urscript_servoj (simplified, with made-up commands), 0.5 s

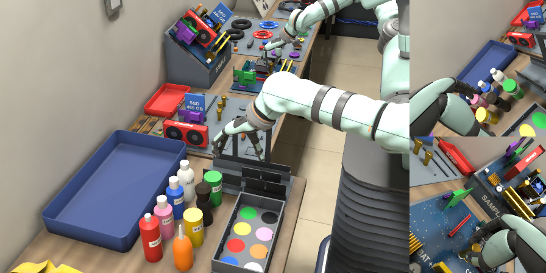R joints 106 100 -110 115 80 -42 58, 524 -383 63, -1 0 -100, 100 6 -1, 10, tips 12 28 104, 20 49 105, 5 52 105. L joints 70 128 -47 123 -90 66 -173, 425 406 234, -6 0 -100, -100 -1 6, 81, tips 13 10 103, 18 -89 104, 3 -90 105. Torso joints 159. Base. Camera 216 1151 841, 30 -76 -58, -94 -34 -4
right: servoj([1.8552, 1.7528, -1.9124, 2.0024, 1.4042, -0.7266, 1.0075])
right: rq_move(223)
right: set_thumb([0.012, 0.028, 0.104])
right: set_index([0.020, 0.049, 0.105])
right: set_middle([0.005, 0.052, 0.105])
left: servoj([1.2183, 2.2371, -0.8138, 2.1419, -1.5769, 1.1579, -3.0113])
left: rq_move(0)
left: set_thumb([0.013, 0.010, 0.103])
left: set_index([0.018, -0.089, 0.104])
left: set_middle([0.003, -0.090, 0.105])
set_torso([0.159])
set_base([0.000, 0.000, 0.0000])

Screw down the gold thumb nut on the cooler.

right: servoj([1.9758, 1.4858, -1.9830, 1.9999, 1.5452, -1.5674, 2.4801])
right: rq_move(255)
right: set_thumb([0.015, 0.043, 0.099])
right: set_index([0.018, 0.042, 0.102])
right: set_middle([0.005, 0.045, 0.102])
left: servoj([1.2195, 2.2387, -0.8140, 2.1429, -1.5758, 1.1575, -3.0115])
set_base([0.000, 0.000, -0.0003])
